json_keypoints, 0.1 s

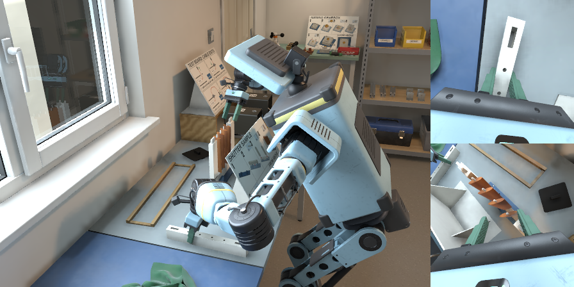R 456 -224 249, 18 50 -85, 83 -54 -14, 63. L 412 350 25, 26 -2 -96, -5 -100 1, 27. Base. Camera -80 1416 914, 32 -85 -42, -94 -34 -3
{"right": {"points": [434.9, -283.4, 350.3, 421.7, -201.1, 254.5, 491.0, -246.1, 242.6]}, "left": {"points": [380.9, 351.9, 140.5, 411.2, 326.1, 24.8, 413.4, 373.5, 24.5]}, "base": [0.0, 0.0, 0.000]}

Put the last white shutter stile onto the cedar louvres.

{"right": {"points": [440.5, -278.6, 376.6, 421.0, -182.0, 296.4, 480.2, -231.9, 265.3]}, "left": {"points": [381.0, 352.0, 140.2, 411.6, 332.1, 24.5, 413.3, 367.6, 24.3]}, "base": [-0.2, 0.1, 0.000]}
